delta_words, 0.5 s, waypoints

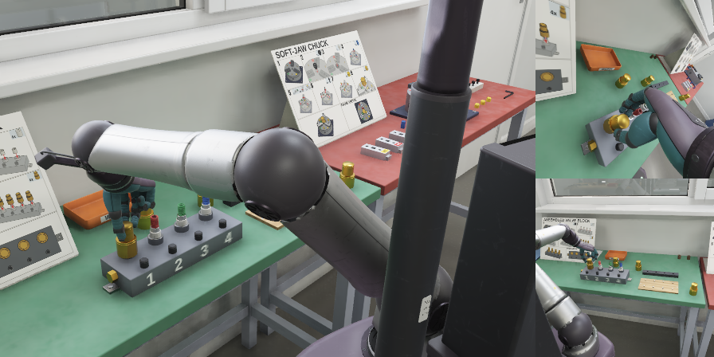R -248 543 883, 0 100 -1, 9 1 100, 32, tips 15 23 125, 24 70 125, 7 70 125, -10 42 60, -21 39 55. Base. Camera 644, 1 44 90, 100 -2 0

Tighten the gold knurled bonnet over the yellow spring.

R down 2 near 2 ccw 61 close 1t500500500i500499500m500501501r500499505l500500503 B500500500
